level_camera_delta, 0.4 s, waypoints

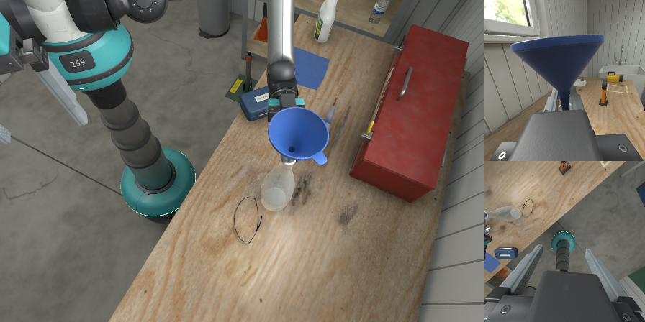R -238 314 202, 0 100 0, -95 0 -31, 80. L 118 563 291, 4 0 -100, -100 0 -4, 18. Camera 871, 2 90 44, 100 -2 0

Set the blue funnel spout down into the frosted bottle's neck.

L500516500500500500483
